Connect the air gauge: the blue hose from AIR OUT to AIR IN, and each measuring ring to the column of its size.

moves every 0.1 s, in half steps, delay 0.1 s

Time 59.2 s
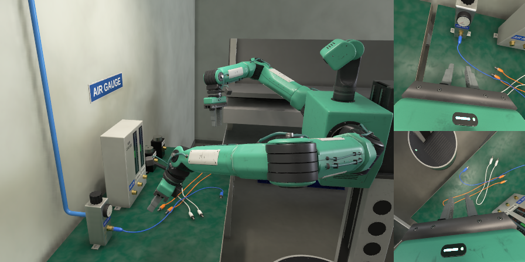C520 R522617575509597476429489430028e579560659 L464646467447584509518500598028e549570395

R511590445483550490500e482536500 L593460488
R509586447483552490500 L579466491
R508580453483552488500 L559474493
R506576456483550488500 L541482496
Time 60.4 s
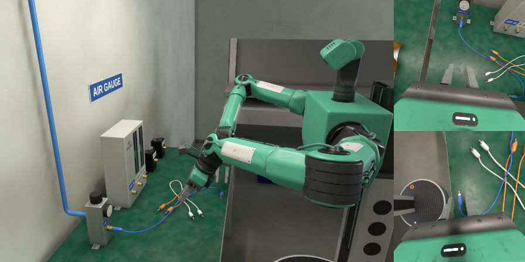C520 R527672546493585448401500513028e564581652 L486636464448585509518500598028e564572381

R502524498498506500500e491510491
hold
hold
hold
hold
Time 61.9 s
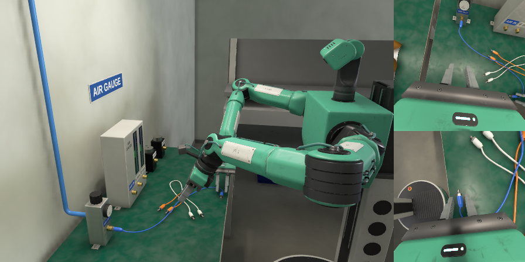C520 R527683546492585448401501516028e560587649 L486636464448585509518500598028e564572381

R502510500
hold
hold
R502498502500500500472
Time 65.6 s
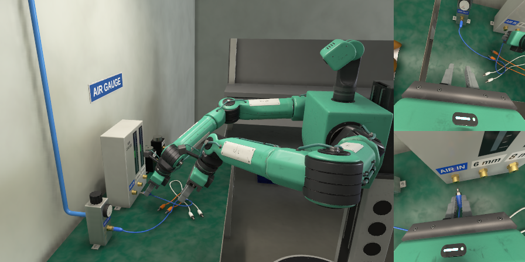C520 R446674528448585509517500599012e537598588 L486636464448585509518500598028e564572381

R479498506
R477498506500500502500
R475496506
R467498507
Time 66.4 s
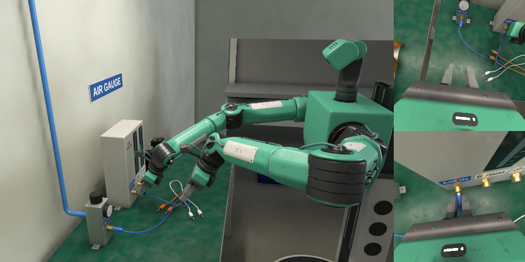C520 R440674529451587509516499599012e537603580 L487636464448585509518500598028e564572381

hold
R475498508
R486496505
R496496504
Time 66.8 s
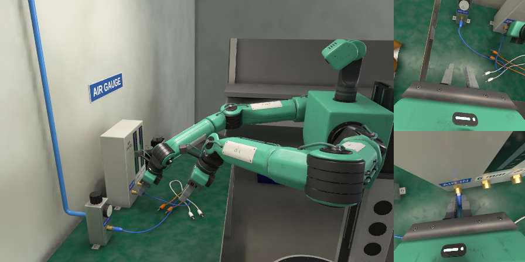C520 R439674529451587509517499599012e537603580 L487636464448585509518500598028e564572381

R502496502
R506496501
R506496501
hold
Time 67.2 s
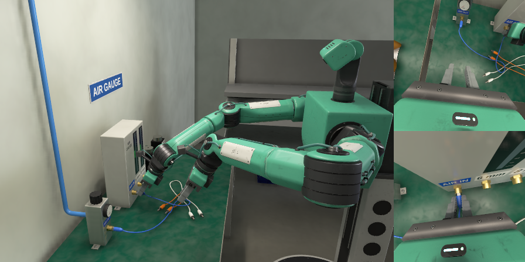C520 R439674529449585508516500599012e537601583 L486637464448585509518500598028e564572381

hold
hold
R508496501502500500516
hold
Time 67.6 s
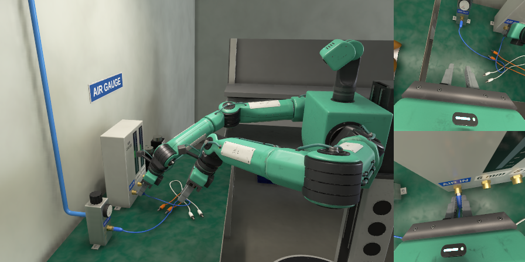C520 R439674529448585508516500599012e537601584 L486636464448585509518500598028e564572381

hold
hold
R502498502
hold
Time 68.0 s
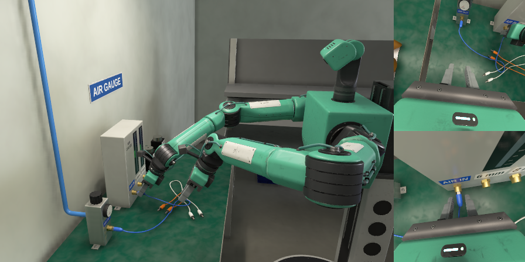C520 R440674529448585509516499599028e537601583 L487636464448585509518500598028e564572381

hold
hold
hold
R514474499498496500500
R528450497498490500500
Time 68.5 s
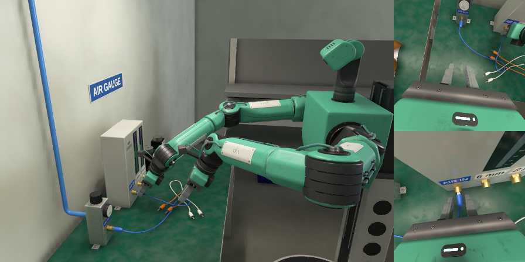C520 R440673529448585509515499599028e537601583 L486636464448585509518500598028e564572381

R542440500500480502500
R553450497500470500500e504454561
R548470498500460500500
R540490498500450500500
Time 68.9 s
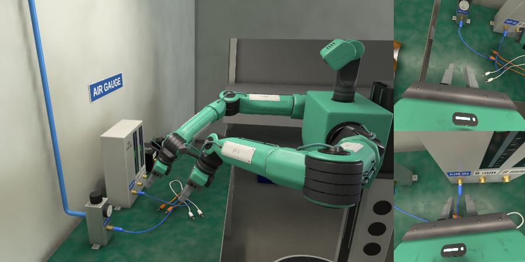C520 R449662528447585499498499600028e537591596 L487636464448585509518500598028e564572381

R536506497500446498500
R538512499500446498500
R538516499500446500500
R538518499498446500500
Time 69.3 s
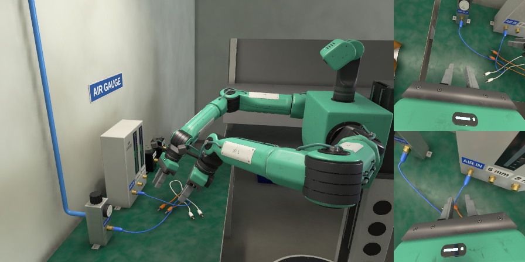C520 R457664527452585479458499591028e539590609 L486636464448585509518500598028e564572381

R534522499498446500500
R530526503500448500500
R526534502500452500500
R522538502500458500500
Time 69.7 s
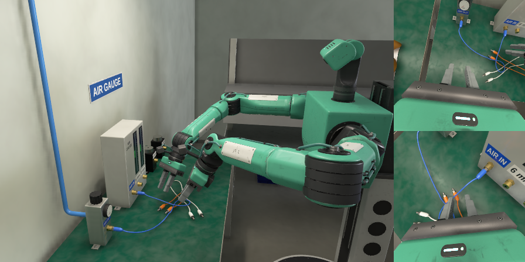C520 R464669527464585461426500568028e542597617 L487636464448585509518500598028e564572381

R516536503500468500500
R510528503500478500500
R504514502500488500500
R502504500
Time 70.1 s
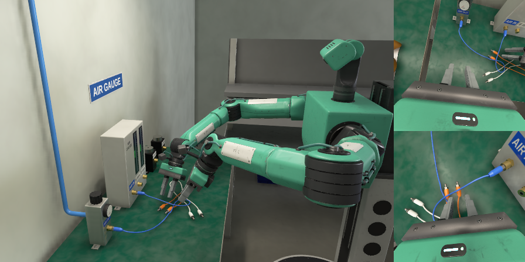C520 R466677528473585454414500550028e543605619 L486636464448585509518500598028e564572381

hold
hold
R497518490500498500500
R490538479
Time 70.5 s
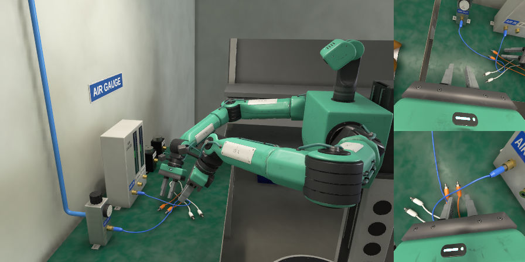C520 R466677527474585454413500550028e543606619 L487636464448585509518500598028e564572381

R488538475
R490526477
R493516483
R497506492
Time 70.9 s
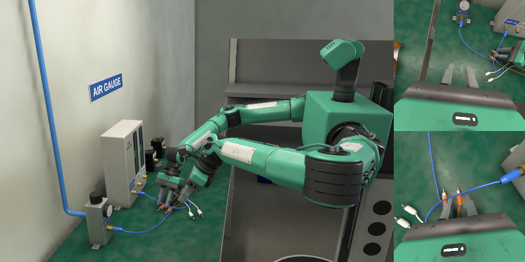C520 R464685522475585454413500549028e542612611 L486636464448585509518500598028e564572381

R500500496
hold
R502500500500500500472
hold
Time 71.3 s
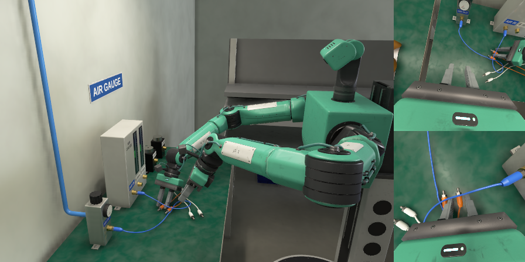C520 R463686521474585454413500549024e542613609 L487636464448585509518500598028e564572381

hold
hold
hold
hold
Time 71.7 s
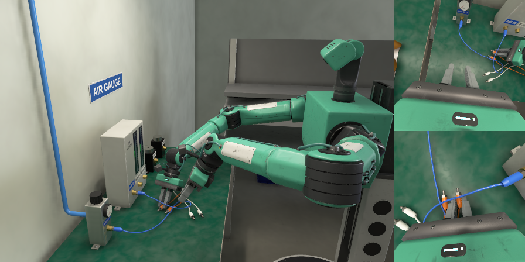C520 R463686521475585454413500549012e542613609 L487636464448585509518500598028e564572381

R514494523
R528486549
R538470570498504502500e519468576
R545454578500508500500e528456587
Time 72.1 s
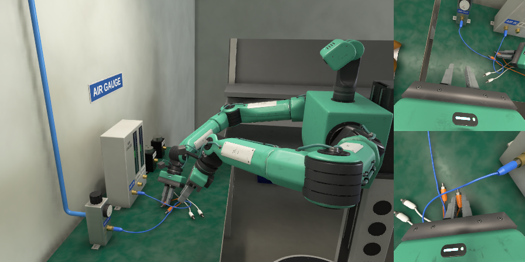C520 R467684527474585454413500549012e543611616 L486636464448585509518500598028e564572381

R549440583500512500500e534454587
R546434589500518498500e542448588
R535442598500524498500
R526458609500528498500
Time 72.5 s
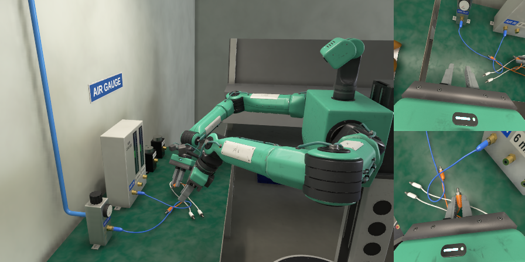C520 R476671546469585457419500559012e551600636 L487636464448585509518500598028e564571381

R515474618500534500500
R505486623500536500500
R501494625500536498500e549488555
R499496624500538498500e550486549
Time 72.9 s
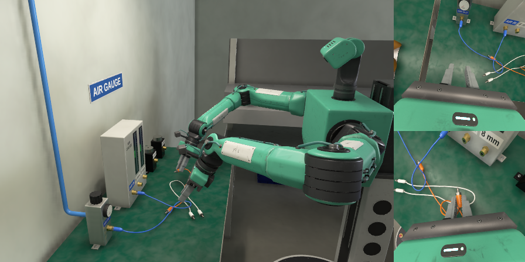C520 R478667572459585467437500578012e563594653 L487636464448585509518500598028e564571381

R499496622500538500500e548496545
R499496620502536500500e548496541
R501498623502536500500e543496534
R501498625500536500500e543500532
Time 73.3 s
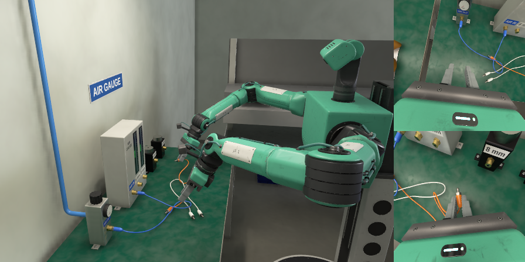C520 R478667599452585480461500592012e575592663 L487636464448585509518500598028e564572381

R499496624500536500500e540502528
R499500622500538498500e532502521
R493504622502542498500e523504514
R483508615502544500500e508506505
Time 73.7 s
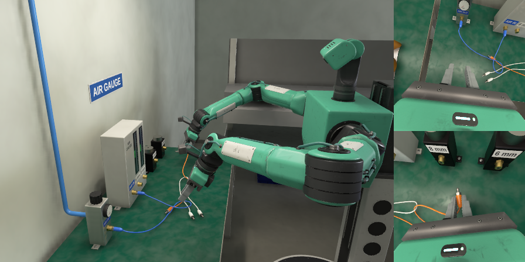C520 R477667627449586494489501599012e585592670 L487636465448585509518500598028e564571381

R473514596502536500500e487508493
R463520573502524500500e473510484
R462522545500516500500
R468520521500510500500
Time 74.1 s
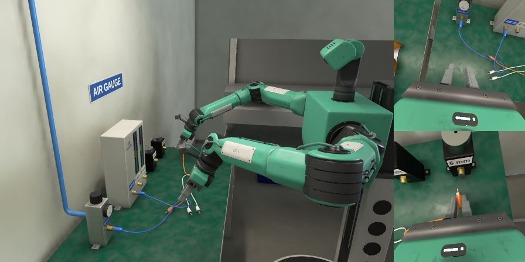C520 R470671646450586507513500599012e584593670 L487636465448585509518500598028e564572381

R481510508
hold
hold
hold
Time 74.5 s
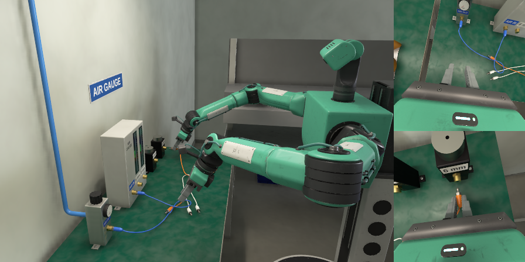C520 R466673648450586508516500599012e580595667 L487636465448585509518500598028e564572381

hold
hold
R502498498
hold
hold
R502498498
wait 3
R491498505500502502500
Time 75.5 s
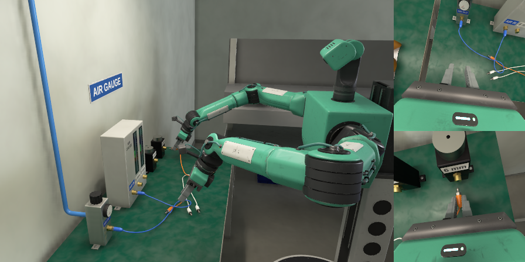C520 R466674648450586508516500599012e580595667 L487636465448585509518500598028e564572381

R483498510502502504500
R479498508
R478496504
R476496504
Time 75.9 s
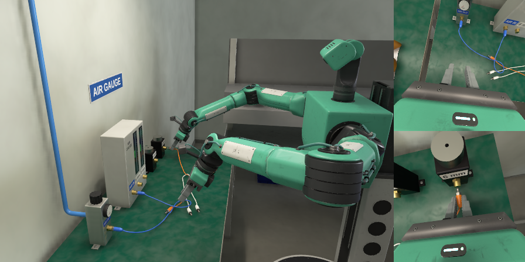C520 R462674649449585509517500599012e578596666 L487636465448585509518500598028e564572381

R476498504500500502500
R467498507
R465498507
R465498509
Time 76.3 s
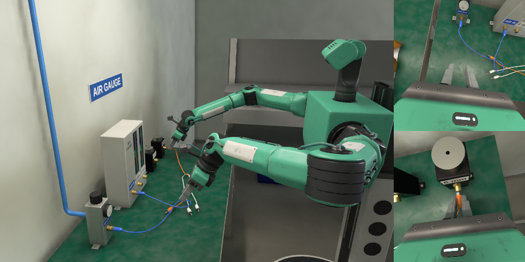C520 R460674650451587508517500599012e574597663 L487636464448585509518500598028e564572381

hold
hold
hold
R486496505
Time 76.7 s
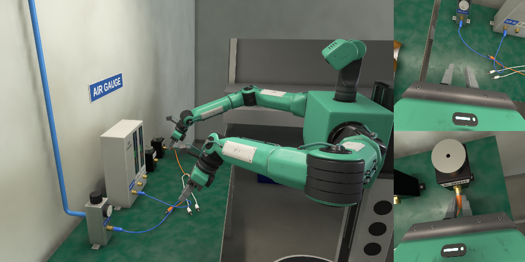C520 R459674650451587508517500599012e573598662 L487636464448585509518500598028e564572381

R496496502
R502496500
R506494499
hold
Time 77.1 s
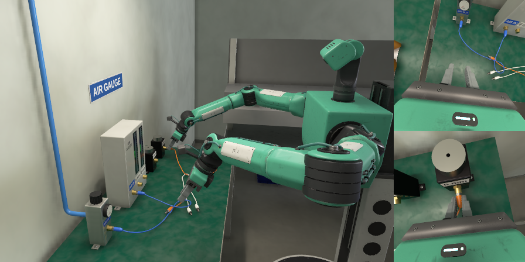C520 R459674650449586509517500599012e574597663 L486636464448585509518500598028e564572381

hold
R504494496500500502516
hold
hold
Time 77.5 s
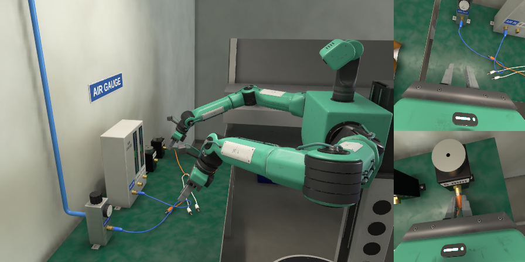C520 R459674650449585509517500599023e575597663 L486636464448585509518500598028e564572381

hold
hold
hold
hold
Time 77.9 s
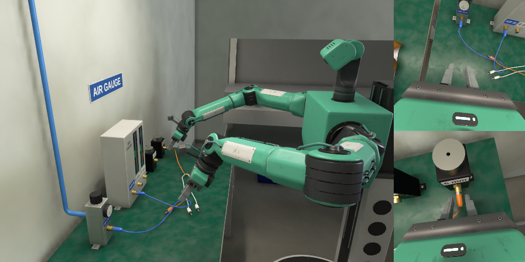C520 R460674650448585509517500599028e576597664 L487636464448585509518500598028e564572381

R514474497
R527448490500496500500e522470518
R535432469500492500500
R534434441500486500500
